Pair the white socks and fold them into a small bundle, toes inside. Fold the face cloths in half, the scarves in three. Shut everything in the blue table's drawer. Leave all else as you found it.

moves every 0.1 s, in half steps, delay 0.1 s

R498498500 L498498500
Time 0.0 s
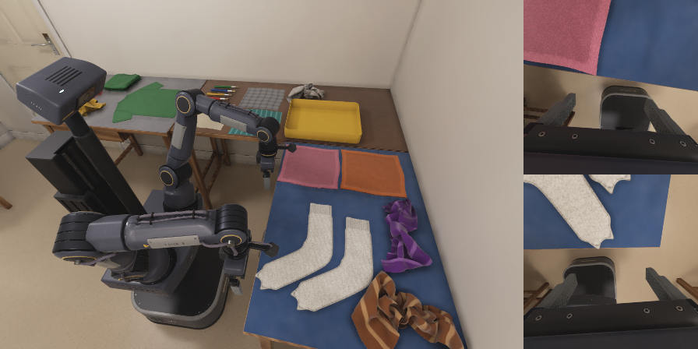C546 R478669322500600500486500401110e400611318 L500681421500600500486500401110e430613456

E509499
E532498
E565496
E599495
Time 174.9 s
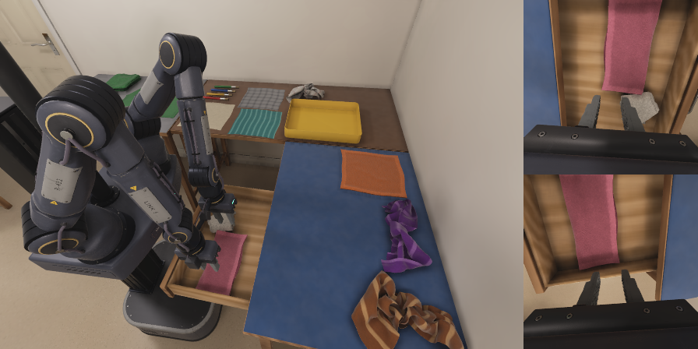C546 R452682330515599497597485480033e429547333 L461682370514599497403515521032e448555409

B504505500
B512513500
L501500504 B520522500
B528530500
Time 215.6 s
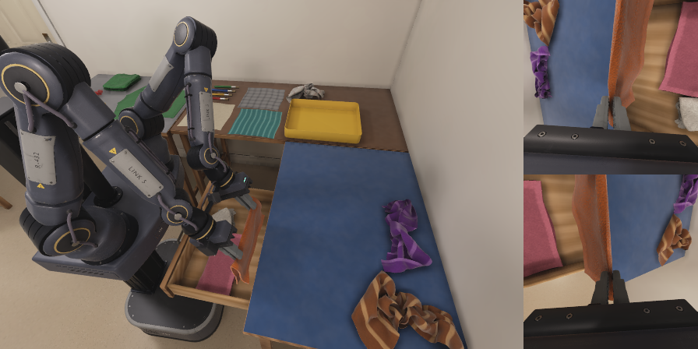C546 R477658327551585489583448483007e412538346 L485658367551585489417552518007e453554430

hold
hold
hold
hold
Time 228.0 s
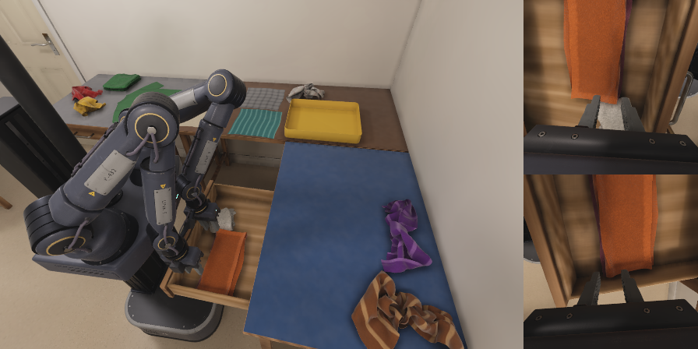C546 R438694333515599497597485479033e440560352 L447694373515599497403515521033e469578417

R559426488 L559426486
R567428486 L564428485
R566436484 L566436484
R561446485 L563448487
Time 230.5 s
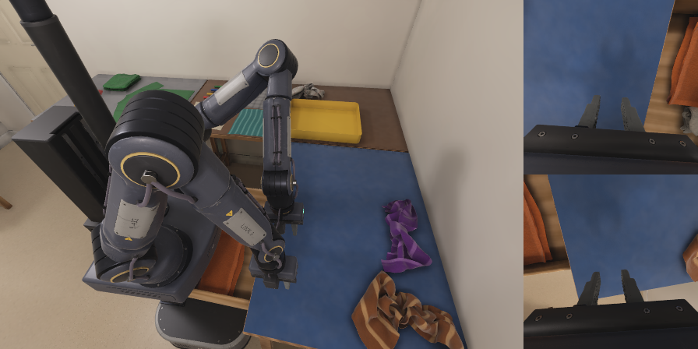C546 R507673312514599497597485479033e471542306 L516673351515599497403515521033e510565413

hold
hold
hold
hold
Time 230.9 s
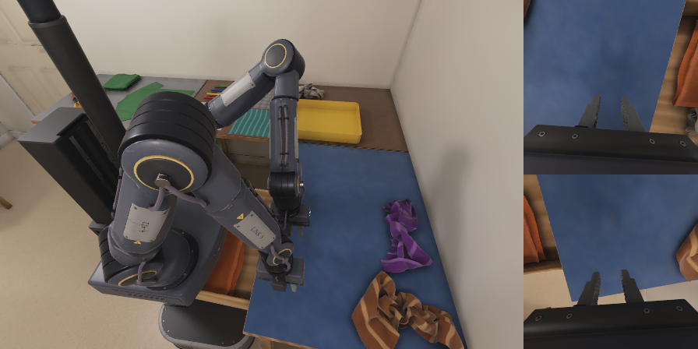C546 R508673311515599497597485479033e471542306 L517673351515599497404515521033e510565413

hold
hold
hold
R506496497500504500500 L504496501500496500500
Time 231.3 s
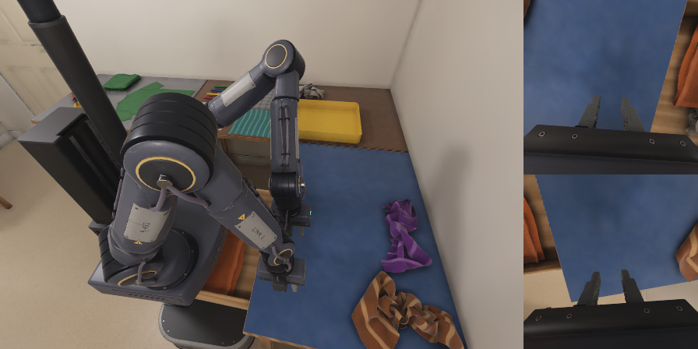C546 R509673311515599497597485479033e472542306 L518673351515599497403515521033e511565413

R513494494500510500504 L515494504500494502503
R523492491502516502500 L523490507500490502500
R531490487503520504508 L529488508498486502505
R542486484503526504500 L540482508498482502500
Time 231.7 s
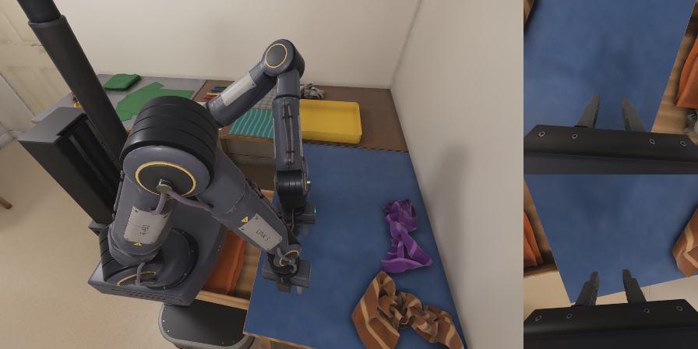C546 R514671309513599497594487469041e472543303 L522671352514599498402514514038e511565415

R548484481502532502503 L546480510499480504500
R549482479502534502500 L550480511499478504500
R549482479505534503504 L550480511499478504505
R550482481505532503500 L548480513501476504500
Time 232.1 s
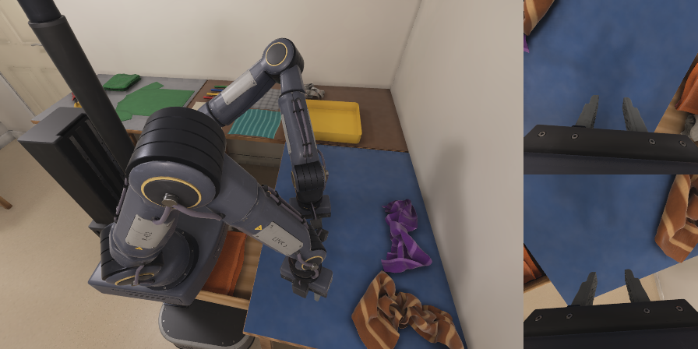C546 R524668305510599496584490447048e475545300 L533668354511599499401511499043e511566418

R552484480503534504504 L548480513501476504500
R552484480503534504500 L548480511499478504500
R551482478502534502503 L550480511499478504505
R549482479502532502500 L550480511499478504500e511518506
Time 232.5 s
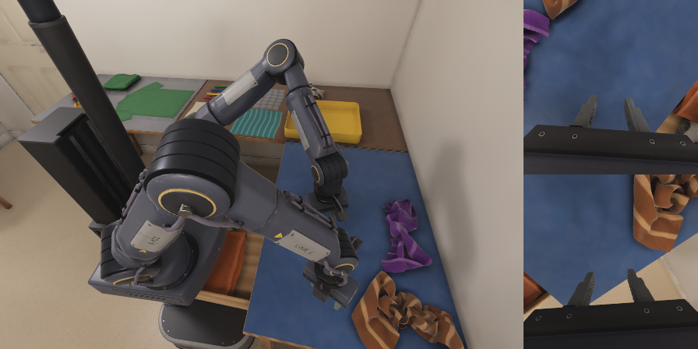C546 R535665301506600497569493428055e479548300 L543664356507600500402507483048e512567419

R551482478503534504504 L550480511499476504500
R552484480505534503500 L550480511499478504500
R552482480504534501504 L550480511501478504505
R549482479502534502500 L548480511501478504500
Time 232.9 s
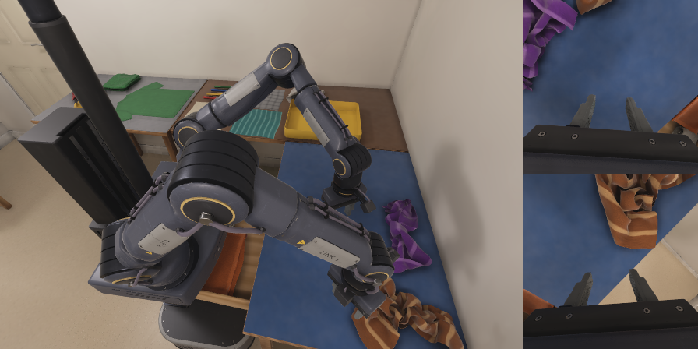C546 R546661296503600498550497413063e484552300 L555660359504600500406504467053e513570420

R548482481503532504500 L546480511499478504500
R542484484503528504500 L542482510499480504500
R536488487502522502503 L535486507500484502500
R527492490502518500500 L525488504500488502500
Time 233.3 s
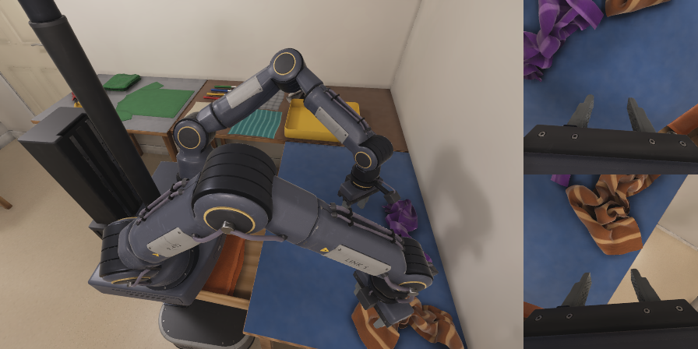C546 R556658293500600499531499405066e489558300 L564656361501600500412501453053e515573418

R519492493502512500500 L517490504500492500503
R508494497500506500500 L508496503500496500500
L502498502
hold
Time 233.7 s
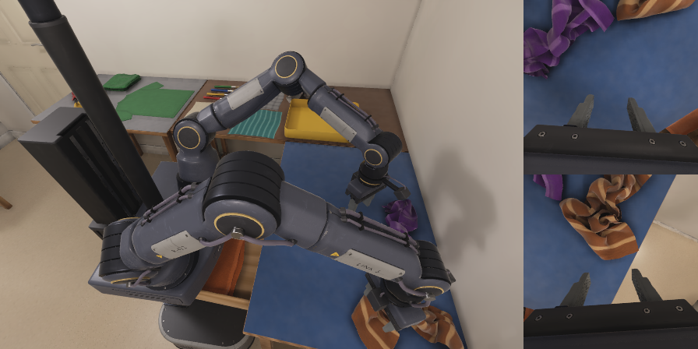C546 R559658292500600500525500403066e491559300 L566655361500600500413500450056e516574417

hold
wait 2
R501504496500504500500 L493498507500502500500
R506510489500510500494 L488496516500504500497
R510518484500514500500 L486494526500508500500
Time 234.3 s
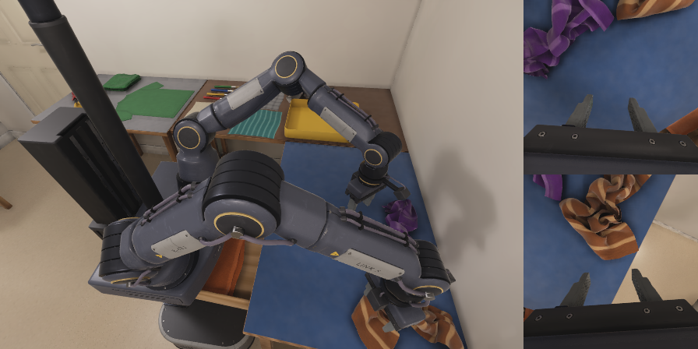C546 R559658291500600500524500403066e492560300 L566655362500600500413500451056e515573418

R512524482500518500488 L481494535500510500500
R513532478500522500500 L474494546498512500500
R517538475500526500481 L469492551498516500500e481486551
R517542477500528500500 L467492553500518500500
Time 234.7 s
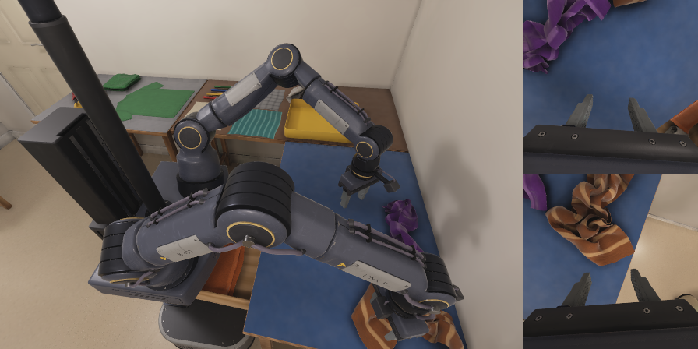C546 R562664287500600500510500400048e496566299 L562654370500600499409500458053e511569427

R513546480500530500494 L466494556500518500493
R510546482500530498500 L465494554500516500500
R508546485500530498495 L463494554500516500500
R505546491500526500500 L463496552500516502500
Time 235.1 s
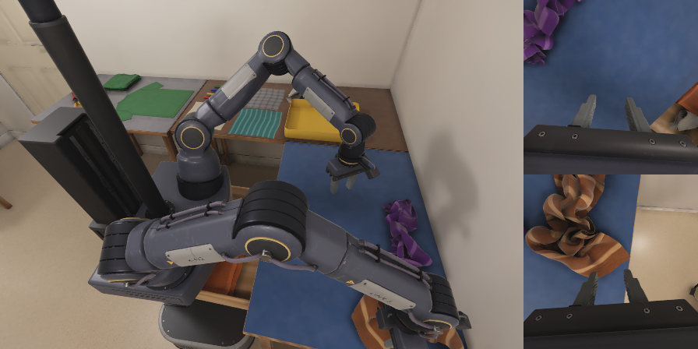C546 R565674283500600500488500401036e501574298 L555653381501600499405500470046e505564437

R503548495500524500500 L465498552500514502500
R500552498 L463498552500508500500
R498550498 L463498550500502500497
R496546501 L464498544500500500497
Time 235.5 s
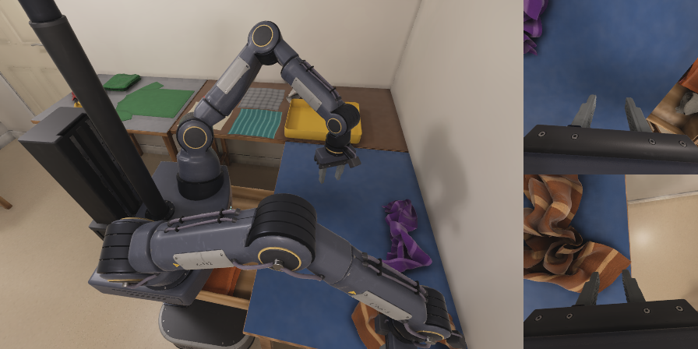C546 R566685282499600500475500403036e504582298 L548653392500600499403500477046e497560445

R498538500 L471500535500500500497
R498530500 L478500527500500500497
R498520500 L484498518500500500497
R498510500 L489498510
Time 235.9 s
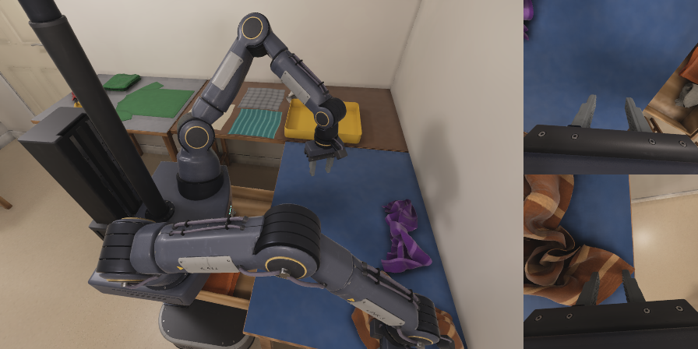C546 R566693282499600500475500403036e506586297 L542653399500600499403500478046e492557448

hold
hold
R498498500500502500500
hold
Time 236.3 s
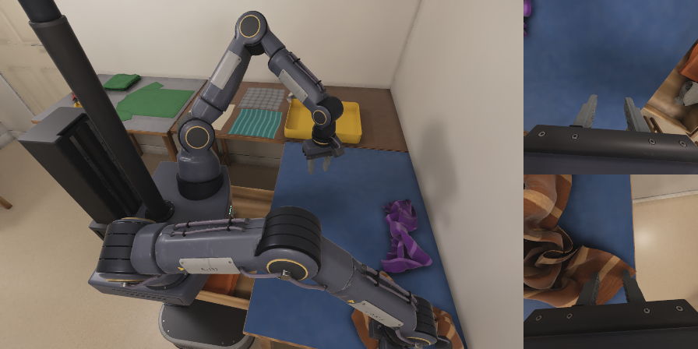C546 R566693282500600500475500403036e506586297 L542653400500600499403500477043e491557448

hold
hold
R498500498
R498504498
R498508500
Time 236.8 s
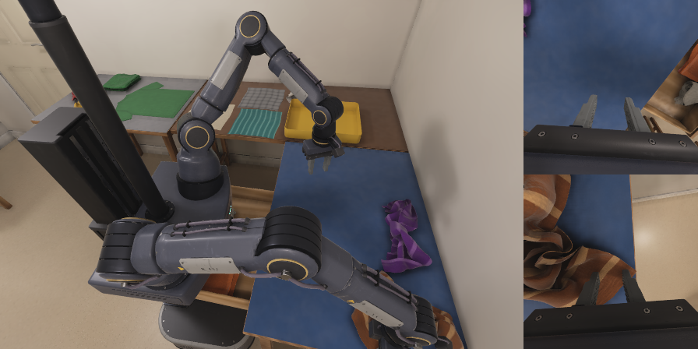C546 R566694282500600500474500403036e506587297 L542653400500600499403500477043e491557448

R498508500
R498506500
R498506500
R498508500
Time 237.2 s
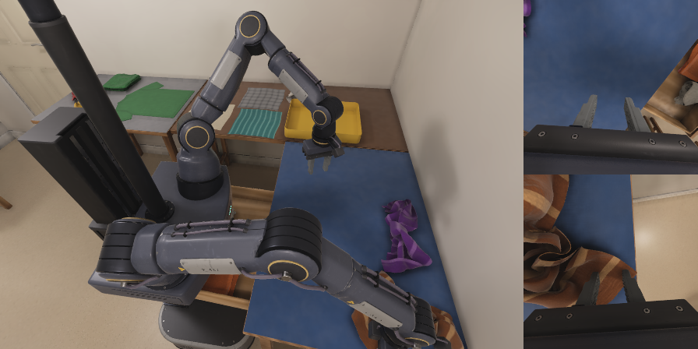C546 R566695282500600500474500403036e506588297 L541653400500600499403500477043e491557448

R498506500
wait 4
R498506500500500500494
R498504500
hold
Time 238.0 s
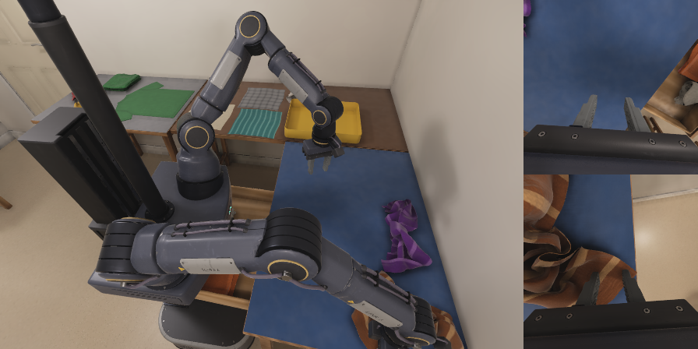C546 R566695282499600500474500403033e506588298 L542653400500600499403500477043e491557448

hold
hold
hold
R498506500502498500493
hold
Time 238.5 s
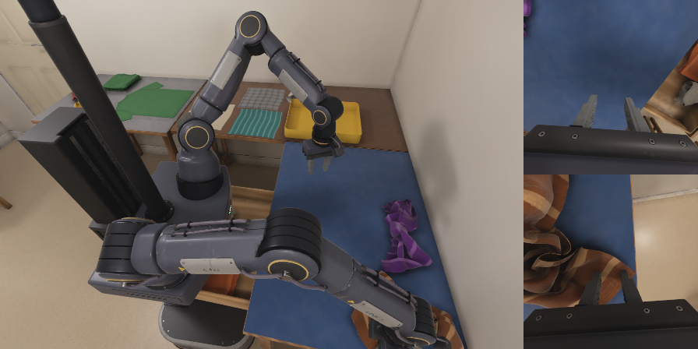C546 R566695282499600500474500403024e506588297 L542653400500600499403500477043e491557448

R496506501500500500500
hold
R496504501500500500494
hold
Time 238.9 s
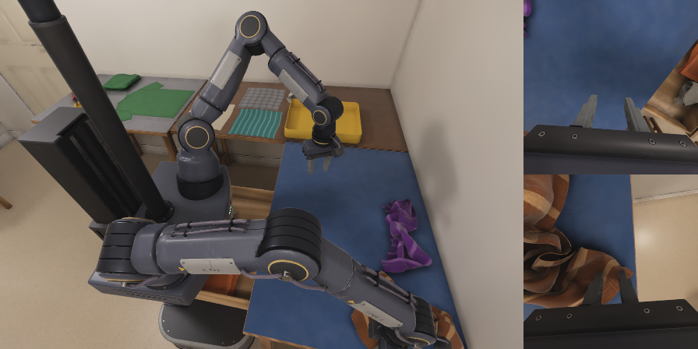C546 R566695282500600500474500403018e506588297 L542653400500600499403500477043e491557448

hold
R496506501
R496506501502500500494
hold
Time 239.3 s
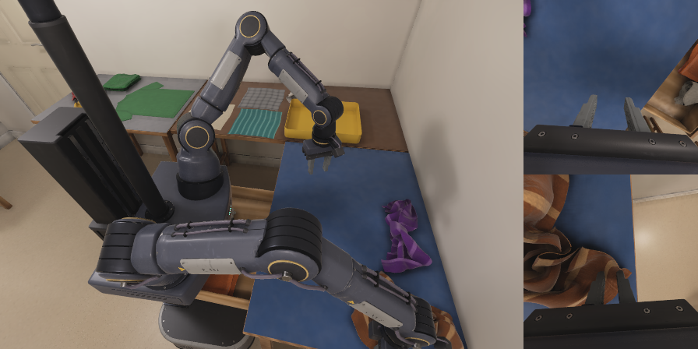C546 R566695281500600500474500403013e506588297 L542653400500600499403500477043e491557448

hold
R496506503500500500500
R496504503500500500495
hold
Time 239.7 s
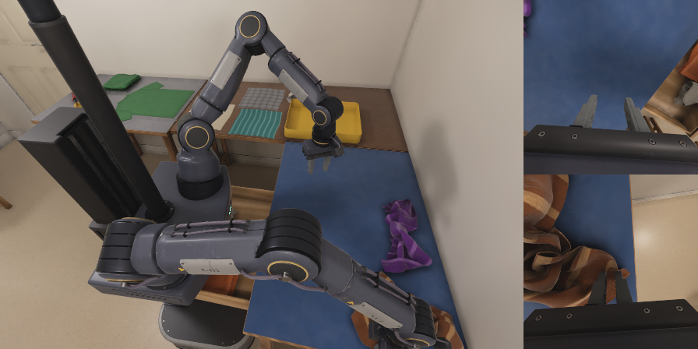C546 R566695281500600500474500403006e506588297 L542653400500600499403500477043e491557448

R496506503
hold
R496506503500500500495
hold
R496504503
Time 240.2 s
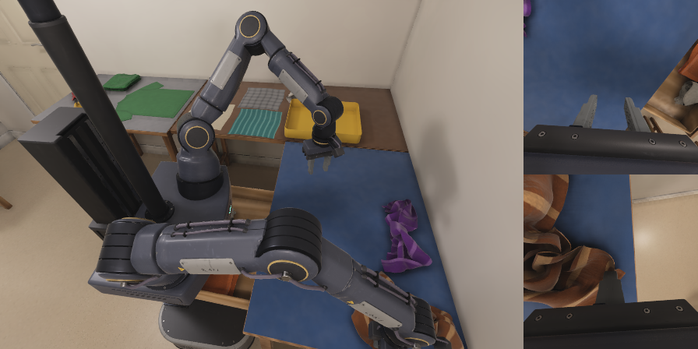C546 R566695281500600499474499403000e506587298 L542653400500600499403500477043e491557448

hold
R496506503
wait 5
R496496501
R496490503
R496480503
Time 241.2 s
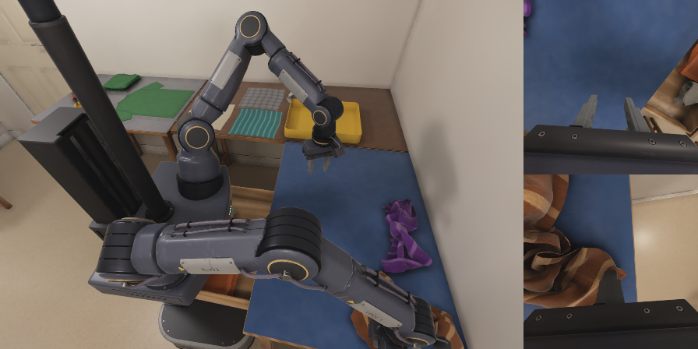C546 R566694282500600500474500403000e506587298 L542653400500600499403500477043e491557448

R494468501
R492458499
R490452501
R488444504502500498500
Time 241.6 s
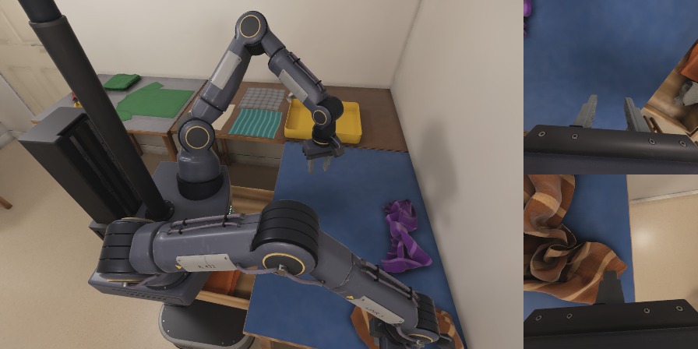C546 R565687282500600500474500403000e504581298 L542653400500600499403500477043e491557448

R485440508501500494500
R482438513499500492500
R478440517499500492500
R477442522499500492500
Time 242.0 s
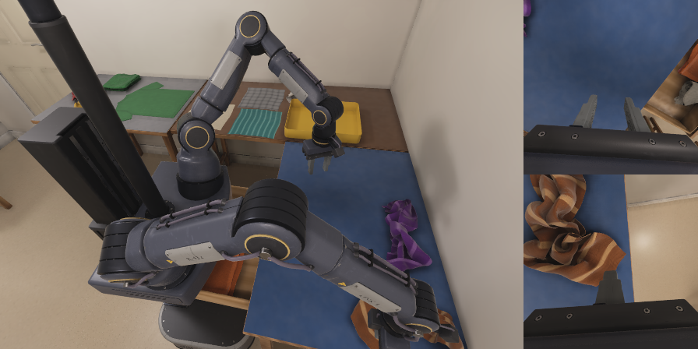C546 R562674285505600500474501403000e497568299 L542653400500600499403500477043e491557448

R475444524499500494500
R475444526499500494500
R474444528499500494500
R474446528499500492500
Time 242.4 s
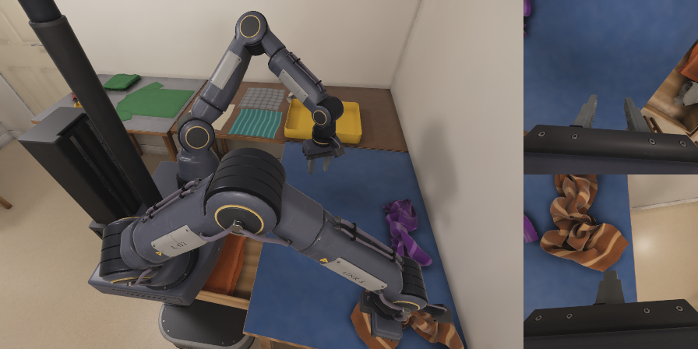C546 R557663290510599499474502403000e489557302 L542653400500600499403500477043e491557448

R476446528499500492500
R476446528499500494500
R478446527499500492500
R476444528499500492500
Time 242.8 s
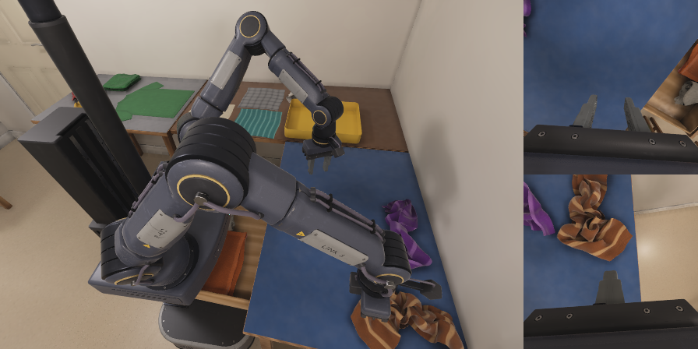C546 R552651296516599498475502403000e479547305 L542653400500600499403500477043e491557448

R476446528499500492500
R478446529499500490500
R478446531499500490500
R478446531499500490500
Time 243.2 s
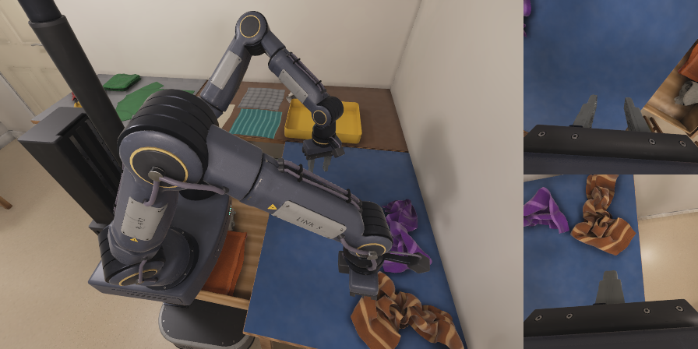C546 R548640302523597497475503403000e468540307 L542653400500600499403500477043e491557448

R478448531499500490500
R478446531499500490500
R479448533499500492500
R479450533499500492500
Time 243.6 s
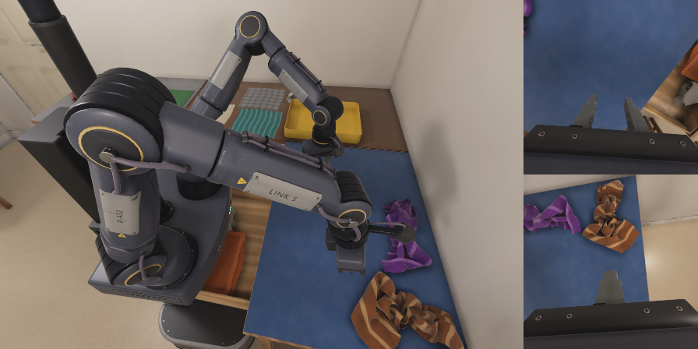C546 R544629309529596496475504403000e458535308 L542653400500600499403500477043e491557448

R479450535499500490500
R480454531499500492500
R482460529499500494500e465490507
R485466524499500494500
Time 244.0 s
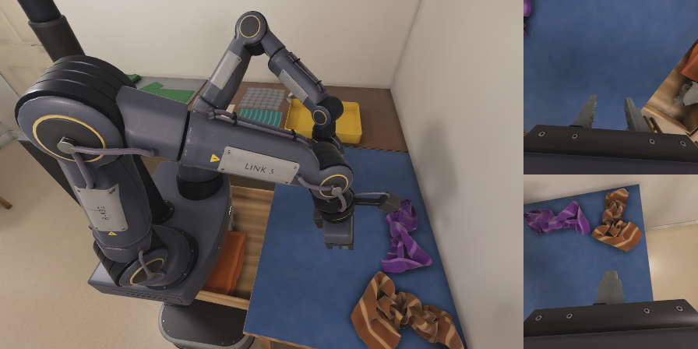C546 R540620316535594495475504403000e449532309 L542653400500600499403500477043e492557448

R487472520499500494500
R490480514499500496500
R493486509
R495492505500500498500
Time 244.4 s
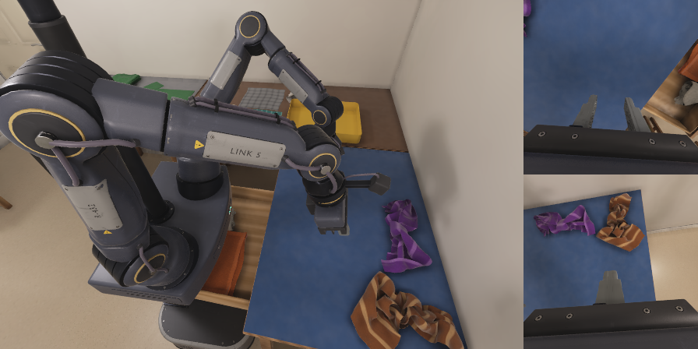C546 R538615319538592495475505403000e445531309 L542653400500600499403500477043e492557448

hold
hold
hold
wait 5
R501508492502500502510
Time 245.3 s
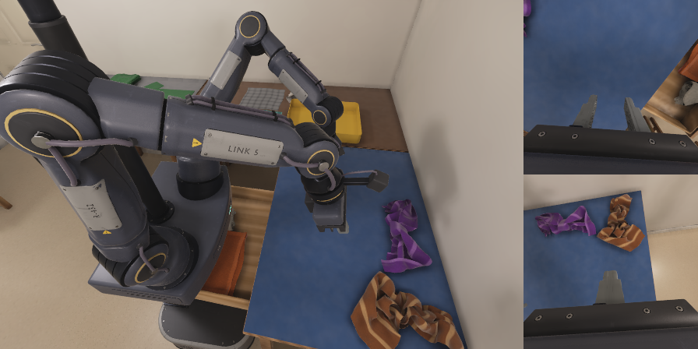C546 R538615319538592495476505403000e444531309 L542653400500600499403500477043e491557448

R504518485503500506500
R509530477501500508500
R514540472501500510518
R519552465502500514500
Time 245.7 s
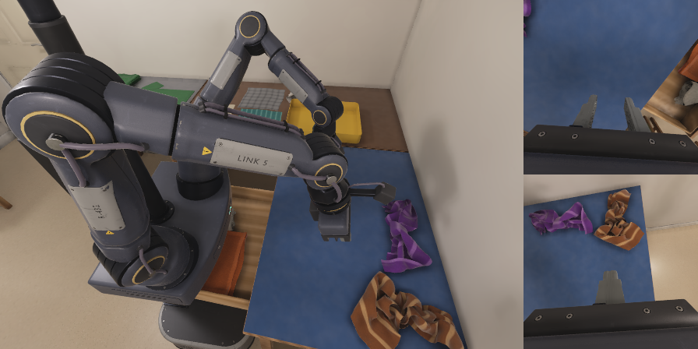C546 R540621315533594496475505403013e450532309 L542653400500600499403500477043e491557448

R522562458502500516514
R522566456502500516500
R520568457502500516508
R520566459502500516500
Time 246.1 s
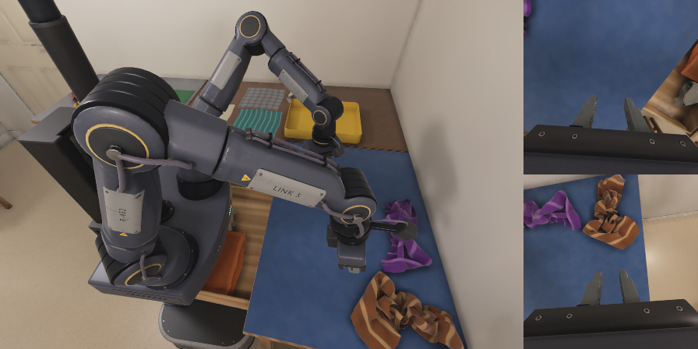C546 R545635307522598497475503403035e464538309 L542653400500600499403500477043e491557448

R520566457503500518509
R520566459503500518500
R521570461502500516509
R521570461502500516500
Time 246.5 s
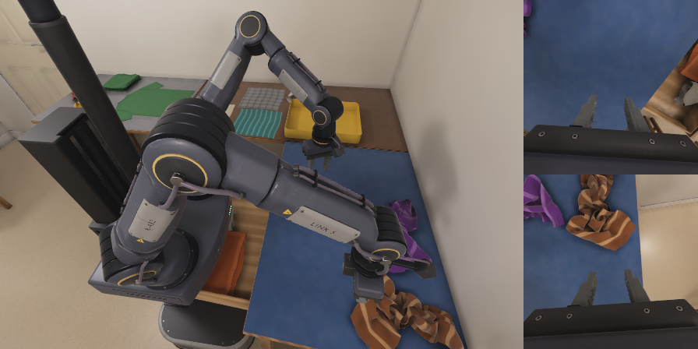C546 R550650298509600499474501403053e480548306 L542653400500600499403500477043e491557448

R521568463502500516503
R523570460502500512500
R523570462
R523570464500500502500
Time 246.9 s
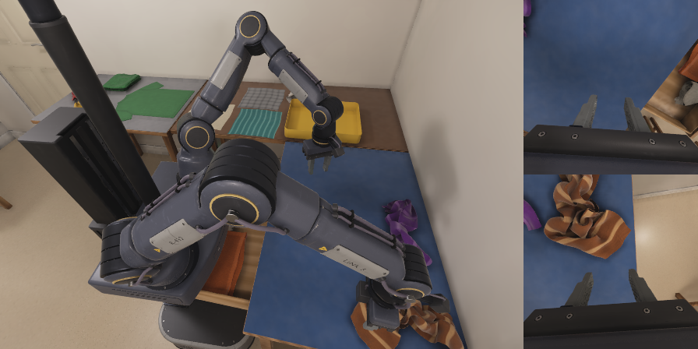C546 R555664290500600500474500403056e492560302 L542653400500600499403500477043e491557448

R521570467500500500504
R520564471
R517552475
R512538482
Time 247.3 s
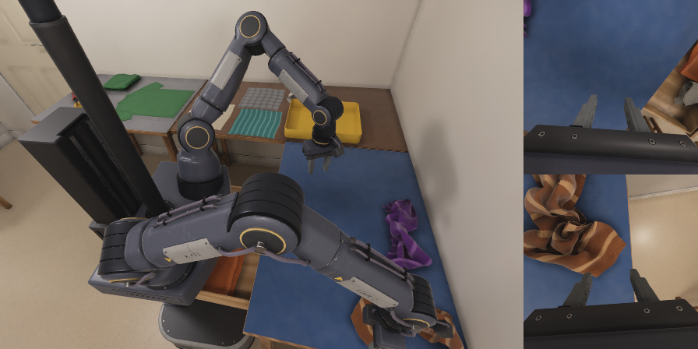C546 R560678284499600501474500403060e499571299 L542653400500600499403500477043e491557448

R508526489
R503512493
hold
R498498500
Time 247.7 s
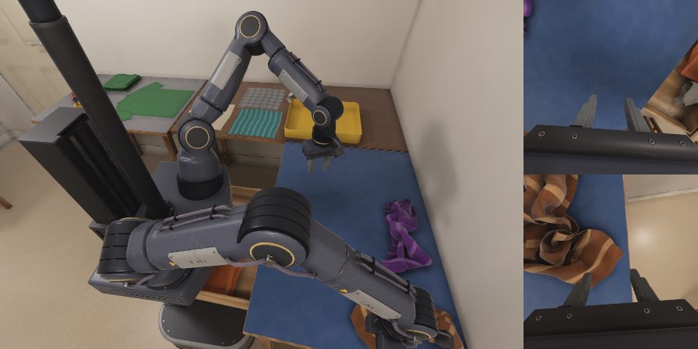C546 R561682282500600500474500403060e501575298 L542653400500600499403500477043e491557448

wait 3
R497498496504500499503
R497498492508502497505
R498498486513502494500
R498498484517502493509
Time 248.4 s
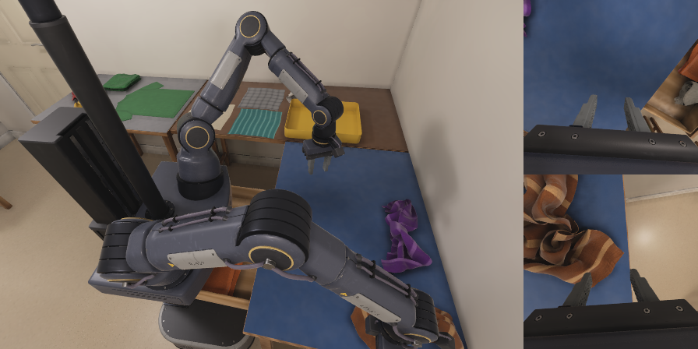C546 R561682281501600504474504404063e500574294 L542653400500600499403500477043e491557448

R499498480523504493500
R499498480527506490505
R497498480529506490500e485514440
R497496482529504490504e486518443
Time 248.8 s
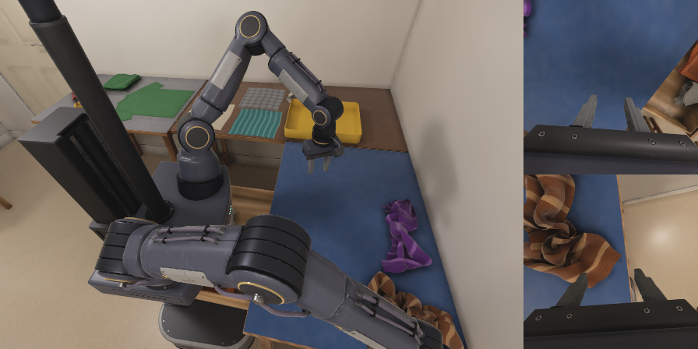C546 R561682277508598521472522407074e497576282 L542653400500600499403500477043e491557448

R500496484529504490500
R500496488529506490505
R501498490529506490500
R501498490529506490504
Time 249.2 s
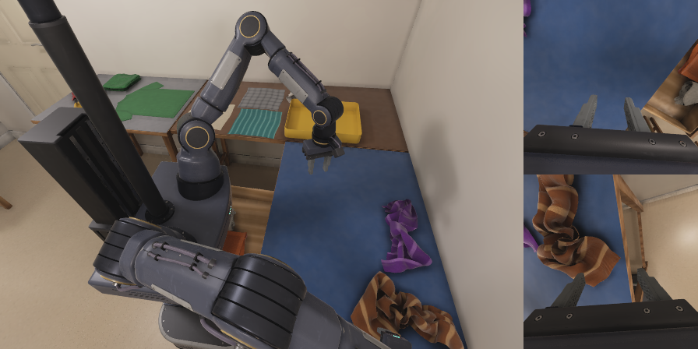C546 R561681274515590540471543415083e493580270 L542653400500600499403500477043e491557448

R501496494529504490500
R499496496529504490505
R502496498529506490500
R502496500529506490503
